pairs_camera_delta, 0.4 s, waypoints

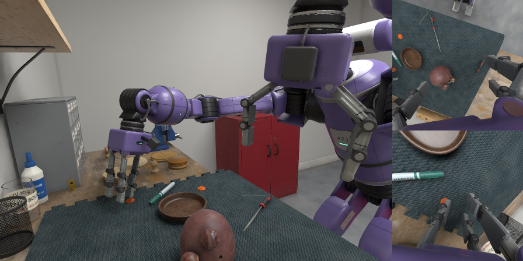R -199 164 611, -14 99 -4, -61 -11 -79, 34. L 142 38 334, -3 95 30, 81 20 -55, 128. Camera 327, -5 -98 -20

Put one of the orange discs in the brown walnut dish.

R: position x=+23 y=-3 z=+12 rotation rx=+13.6 ry=+1.5 rz=-10.8 | L: position x=+0 y=+0 z=+0
